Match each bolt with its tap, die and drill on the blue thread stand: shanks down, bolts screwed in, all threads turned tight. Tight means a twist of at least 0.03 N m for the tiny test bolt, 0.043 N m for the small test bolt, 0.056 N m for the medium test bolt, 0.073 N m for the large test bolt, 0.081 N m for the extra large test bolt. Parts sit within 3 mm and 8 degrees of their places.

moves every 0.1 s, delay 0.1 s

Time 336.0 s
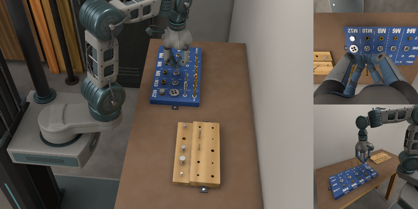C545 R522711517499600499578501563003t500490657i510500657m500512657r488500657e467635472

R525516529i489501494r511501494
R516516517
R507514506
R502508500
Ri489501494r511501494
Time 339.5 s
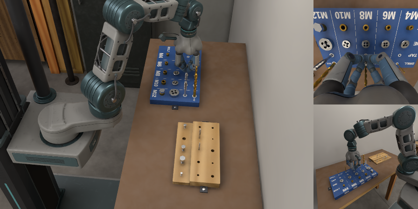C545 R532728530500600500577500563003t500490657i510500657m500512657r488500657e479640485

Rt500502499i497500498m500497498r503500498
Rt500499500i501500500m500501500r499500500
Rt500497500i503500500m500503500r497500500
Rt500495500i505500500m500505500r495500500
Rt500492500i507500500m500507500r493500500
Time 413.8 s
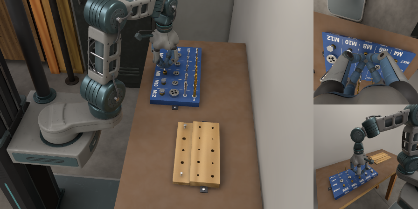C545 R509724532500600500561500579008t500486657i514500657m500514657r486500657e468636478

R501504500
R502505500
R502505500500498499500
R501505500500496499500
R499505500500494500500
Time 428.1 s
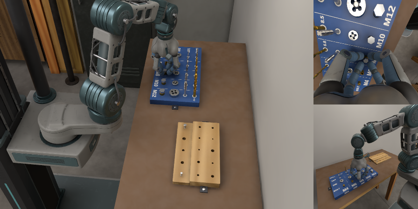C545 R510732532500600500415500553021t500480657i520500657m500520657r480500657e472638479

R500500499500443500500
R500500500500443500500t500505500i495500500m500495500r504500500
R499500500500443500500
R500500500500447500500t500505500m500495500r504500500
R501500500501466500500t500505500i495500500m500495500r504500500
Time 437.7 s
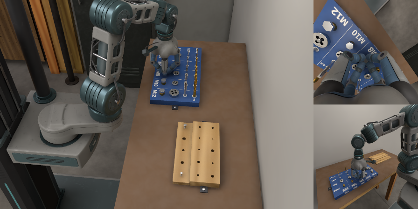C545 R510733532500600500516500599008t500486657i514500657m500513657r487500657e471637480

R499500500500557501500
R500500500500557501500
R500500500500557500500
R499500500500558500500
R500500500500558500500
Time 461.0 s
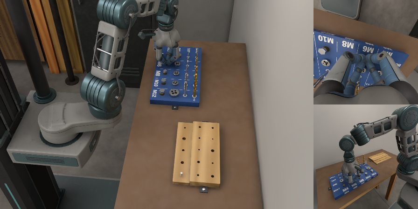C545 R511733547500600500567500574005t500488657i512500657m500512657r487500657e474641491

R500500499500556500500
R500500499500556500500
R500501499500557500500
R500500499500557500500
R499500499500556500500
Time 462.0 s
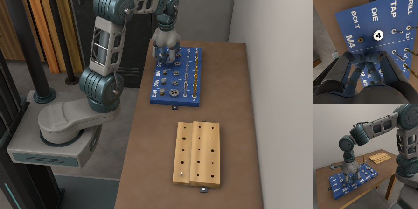C545 R512733547500600500534500406005t500488657i513500657m500512657r488500656e471639494

R499501499500553500500t500506497i489499494m500490494r510499494
R499501499500534500500t500502499i496500498m500497498r504500498
Rt500499500i501500500m500501500r499500500
Rt500497500i503500500m500503500r497500500
Rt500496500i504500500m500504500r496500500
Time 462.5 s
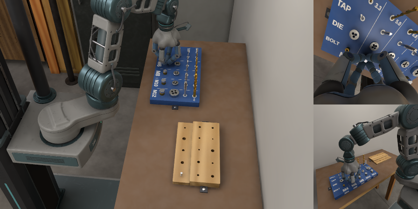C545 R511733547500600500464500407007t500487657i514500657m500513657r487500657e470638496

hold
R500500500500500500500r499500500
hold
hold
Rt500499500m500501500r499500500
R500500500500496500500r499500501
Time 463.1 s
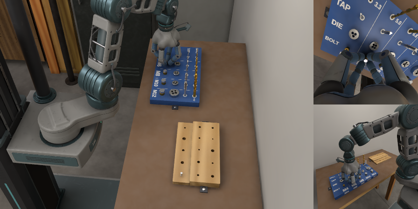C545 R511733547500600500464500407015t500483657i518500657m500517657r484500656e470638496

R500500500500477500500t500499500i501500500m500501501r498500501
R500499500500456500500t500499500m500501501
R501499500500445500500
R500500500500443500500
R500500500500443500500
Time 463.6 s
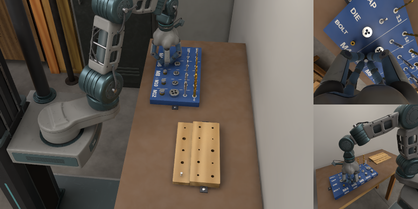C545 R511733547500600500517500401018t500482657i518500657m500518658r482500657e471639495

R500500499500443500500
R500500499500443500500
R500500500500443500500
R500500500500442500500
R500500500500442500500
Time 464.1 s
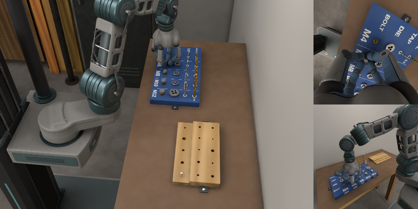C545 R511733547500600500594500465018t500482657i519500657m500518658r482500657e473639493

R500500500500443500500
R500499500500443500500
R500499500500443500500
R500500500500443500500
R500500500500443500500
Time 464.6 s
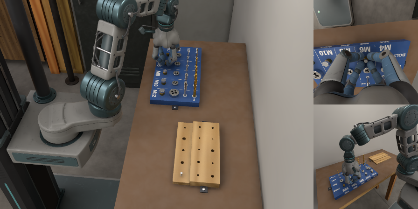C545 R511733547500600500577500564018t500482657i519500657m500518658r482500657e474640491

R500500500500443500500
R500500499500443500500
R500500500500443499500
R500500500500443499500
R499499500500443500500
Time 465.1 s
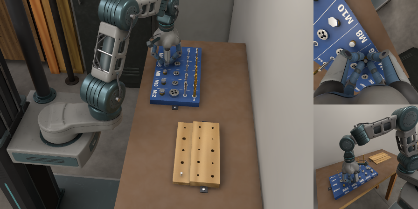C545 R511733547500600500483500599018t500482657i519500657m500518658r482500657e475641490

R500499500500443500500
R500500500500443500500
R500500500500443499500
R500500500500443499500
R500500500500443500500
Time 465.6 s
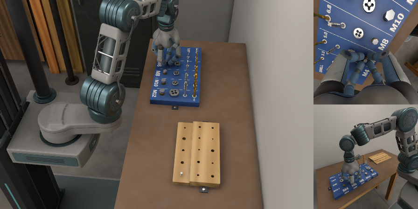C545 R511733547500600500406500534018t500482657i519500657m500518658r482500657e476642489

R500500499500443500500t500504500i495500500m500494500r505500500
R500500500500443500500
R500499500500446500500t500504500m500494500r505500500
R500500500500466500500t500505500i495500500m500494500r505500500
R500500500500487500500t500499500i499500500m500499499r505500500
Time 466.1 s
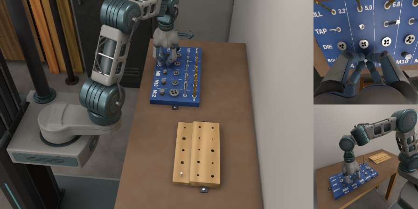C545 R511733547500600500422500437010t500485657i515500657m500514658r486500657e477644489

Rt500502499i497500499m500496498r503500499
Rt500506496i491500495m500490494r508500495
Rt500510495i485500492m500485492r513500492
Rt500510495i484500491m500484491r515500491
Rr514500492
hold
R500500500501513500500
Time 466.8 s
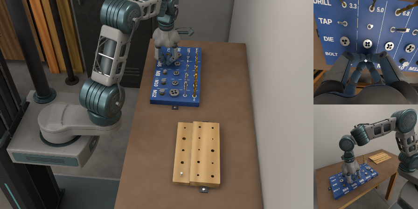C545 R511733547500600500430499429006t500487657i513500657m500511657r488500657e477644489

R500500500500535500500
R500500500500551500500e500501499
R500500500500556500500
R500500499500557500500
R500500499500558500500
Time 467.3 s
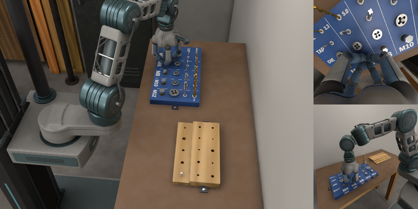C545 R511733547500600500400500495006t500487657i513500657m500512657r488500657e477644489

R500500499500557500500
R500500499500557500500
R500500499500557501500
R499500499500558501500
R499500499499558500500
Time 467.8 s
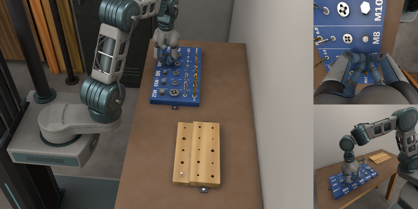C545 R512733548500600501446499584006t500487657i512500657m500512657r488500657e476642489

R499500499499557500500
R499500499500557500500
R499500499500557501500
R499500499500557501500
R498500499500557500500
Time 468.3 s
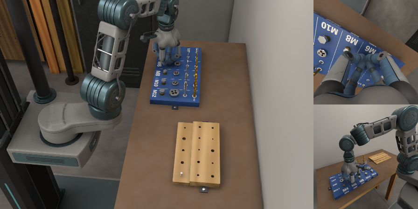C545 R512733547500600500546500589006t500487657i512500657m500512657r488500657e475641491

R498500499500557500500
R498500499500557500500
R498500500500557501500
R498500500500557501500
R499500500500557500500e499500501
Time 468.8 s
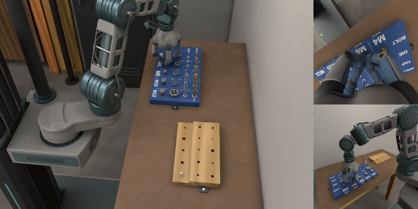C545 R512733547500600500600500504006t500487657i512500657m500512657r488500657e473640492

R498500500500557500500
R499500500500557500500
R499501501500557500500
R499500501500557500500
R499500501500557500500
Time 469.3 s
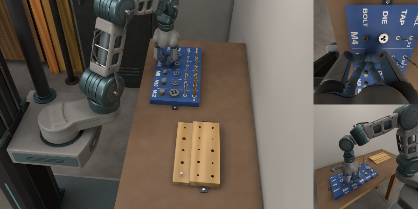C545 R512733547500600500554500416006t500487657i513500657m500512657r488500657e472639494

R499501501500557500500
R500501500501557500500
R500500500500545500500t500504498i493500496m500492496r507500496
R500500500500523500500t500501500i501500500m500501500r501500500
Rt500498500i502500500m500502500r498500500
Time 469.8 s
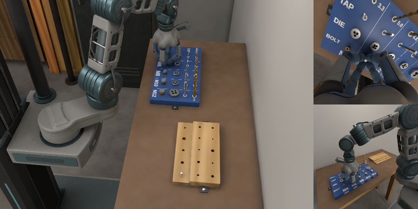C545 R511733547500600500466500406006t500486657i513500657m500512658r488500657e470638496

R500501500t500496500i504500500m500504500r496500500
hold
hold
Rm500503500r497500500
Ri501500500
R500499500500487500500t500499500i501500500r498500500
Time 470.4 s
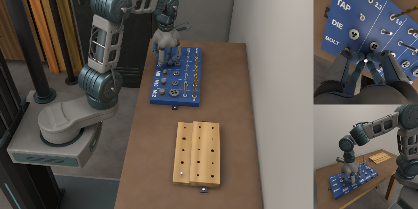C545 R511733547500600500465500406015t500482657i517500657m500517658r484500657e470638496

R500499500500465500500
R500500500500449500500r499500500
R500500499500444500500
R500500499500443500500
R500500500500443500500
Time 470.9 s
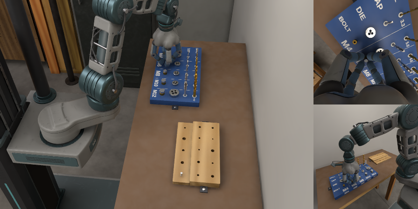C545 R511733547500600500527500404018t500482657i518500657m500518658r482500657e471639495

R500500500500443500500
R500500500500443500500
R500500500500443500500
R500500500500443500500
R500500500500443500500
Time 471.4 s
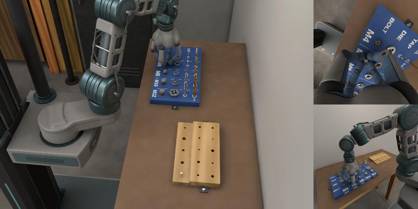C545 R511733547500600500597500476018t500481657i518500657m500518658r482500657e473640493

R500500500500443500500
R500500500500443500500
R500500500500443500500
R500500500500443500500
R500500499500443500500
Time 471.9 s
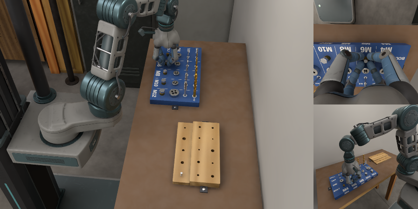C545 R511733547500600500570500572018t500481657i518500657m500518658r481500657e474641491

R500500499500443500500
R500500500500443500500
R500500500500442500500
R500500500500442500500
R500499500500443499500
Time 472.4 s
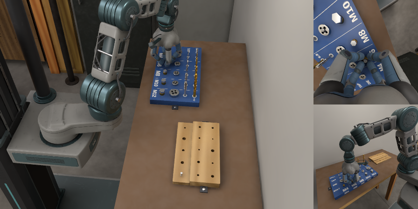C545 R511733547500600500472500596018t500481657i518500657m500518658r481500657e475642490

R500499500500443499500
R500500500500443500500
R500500500500443500500
R500500500500443500500
R500500500500443500500
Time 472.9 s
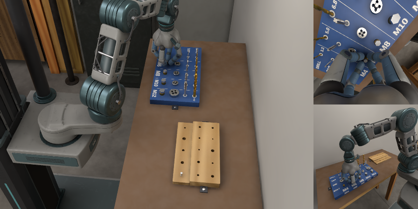C545 R511733547500600500406500534018t500481657i518500657m500518658r481500657e476643489

R500500499500443500500t500504500i496500500m500495499r504500500
R500500500500443500500m500495499
R500500500500455499500t500504500i496500500m500495500r504500500
R500500500500478500500i496500500m500496500r504500500
R500500500500494500500t500499500i501500500m500501500r505500500
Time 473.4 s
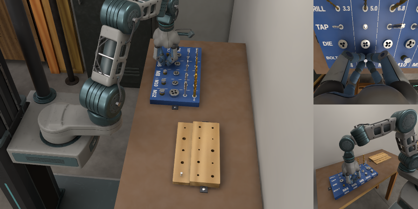C545 R511733547500600500426500433010t500485657i515500657m500514657r485500657e477644489

R500500500i501500500r505500500
Rt500504498i494500497m500494497r504500497
Rt500508497i488500495m500488495r509500494
Rt500506497i490500495m500491496r507500495
Rt500506497i490500495m500491496r509500495
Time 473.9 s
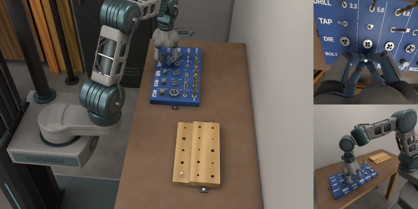C545 R511733547500600500430500429006t500486657i514500657m500512657r488500657e477644489

Ri490500495
R500501500
Rm500491495
hold
Rt500507497i488500494m500489495r510500495
Rt500508496i487500493m500488494r512500494
R500501500501504500500t500509496i485500492m499486493r513500493
R500501500501523500500m499486492
R500501500500544500500m499487492
R501501500500555500500m499487492
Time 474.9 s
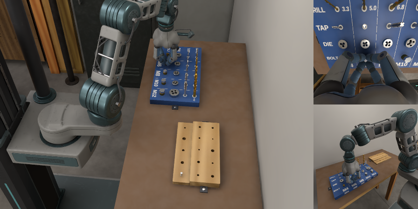C545 R511733547500600501416500446005t500487657i513500657m500511656r488500656e477644488

R501501500500558500500e501501500
R500501499500558501500
R500501499500557501500
R500501499500557501500m499487493r511500494
R500501499500558500500
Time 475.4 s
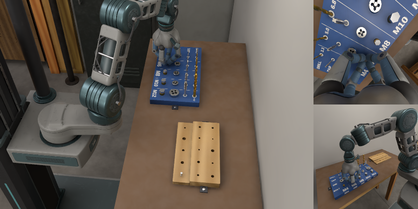C545 R511733547500600501411500545005t500487657i513500657m500511656r488500657e476643489

R500502499499558500500
R500501499499557501500m499487492r513500493
R500501499500557501500m499486492
R500502499500557500500m498487492
R499502499500558500500m498486492r512500493
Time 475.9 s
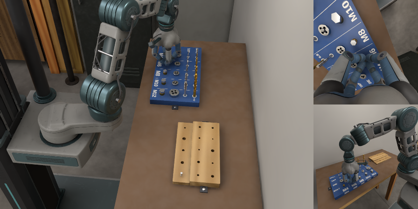C545 R512733547500600500495500600005t500487657i513500657m500511656r488500657e476642490

R499501499500558501500m498486492
R499501499500557501500m498487493r512500494
R499502499500557500500m498486492
R499502499500557500500m498486493
R499502499500557501500m498486492
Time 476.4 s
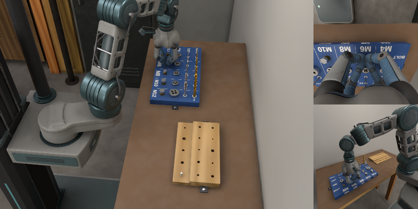C545 R512733547500600500578499562005t500487657i513500657m500511656r488500657e474641491

R499502500500557501500m498486492
R499502500500557500500m498486492
R499502500500557500500m497486492
R499502500500557500500t499509495m497486492
R499502500500558501500t499509495m497486492e499500502
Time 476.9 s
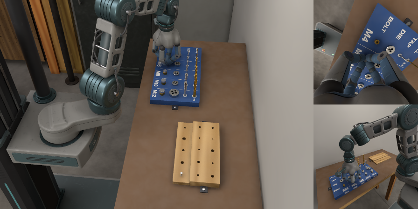C545 R512733547500600500589500454005t500487657i513500657m500511656r488500657e473639493

R499502500500558501500t499509495m497486492
R499502500500557500500t499508496m497486492
R499502501500557500500t499509495m497486492
R499502500500557500500t499509495m497486492
R500502501500553500500t499507497i489500495m498490495r509500496
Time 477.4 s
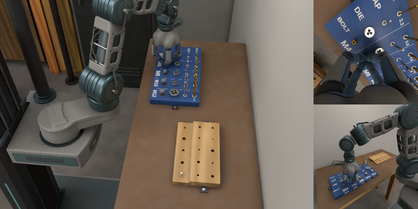C545 R512733547500600500505500400005t500487656i513500657m500511656r488500657e471639495

R500502501500534500500t500502499i496500498m499497498r503500498
R500502501500513500500t500499500i501500500m500501500r499500500
Rt500497500i503500500m500503500r497500500
Rt500497500i503500500m500503500r497500500
hold
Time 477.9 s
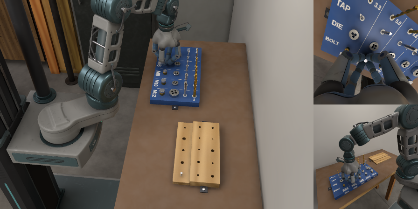C545 R511733547500600500464500407010t500485656i515500657m500514656r485500657e470638496

hold
hold
R500500500500496500500
R500500500500477500500
R500500500500456500500
